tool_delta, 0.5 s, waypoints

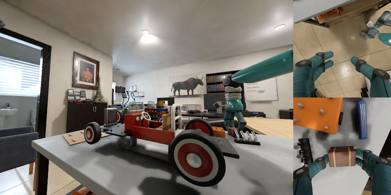R 423 123 477, 0 100 0, 27 0 96, 53, tips 0 -35 145, 12 35 147, -12 35 147. L -386 -63 155, 0 100 0, 63 0 -78, 39, tips 0 29 145, 12 -28 147, -12 -28 146. Base. Camera 154, 0 -7 100, 100 0 0

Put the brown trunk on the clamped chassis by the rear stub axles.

R503496453500500501484t500517496i500487498m500487497 L500500500500500500501t500500500i500500500m500500500
